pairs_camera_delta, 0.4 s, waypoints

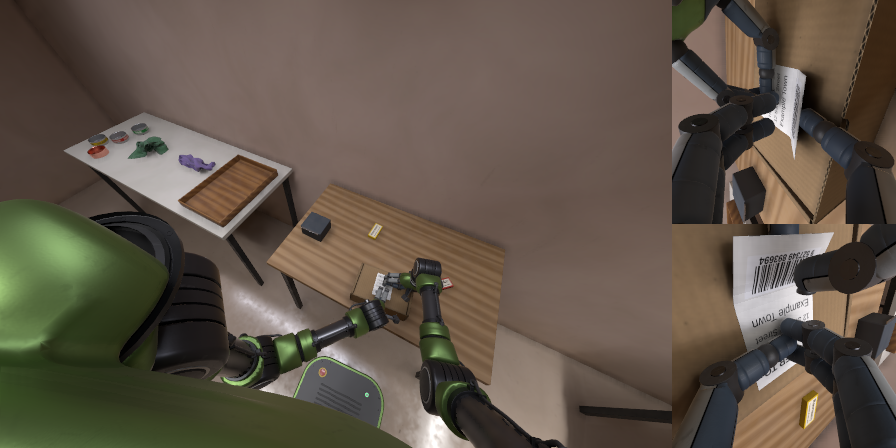R 219 251 954, -62 23 75, -69 -62 -37, 0, tips 0 2 142, 12 6 147, -12 7 146. L 185 286 901, 39 -25 89, -21 91 35, 18, tips 0 20 146, 12 -15 147, -12 -15 146. Base. Camera 1007, 0 -60 -80

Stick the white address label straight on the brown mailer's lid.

R: position x=-2 y=+4 z=+4 rotation rx=-0.3 ry=+0.0 rz=-0.1 thumb thumb_x=+0 thumb_y=-2 thumb_z=+1 index index_x=+0 index_y=-7 index_z=-3 middle middle_x=+0 middle_y=-5 middle_z=-2 | L: position x=-2 y=+2 z=-8 rotation rx=-13.1 ry=-4.5 rz=+3.3 grip=-2 thumb thumb_x=+0 thumb_y=-3 thumb_z=-2 index index_x=+0 index_y=-1 index_z=+0 middle middle_x=+0 middle_y=-1 middle_z=+0 | base forward=+0 left=+0 turn_left=+0.0
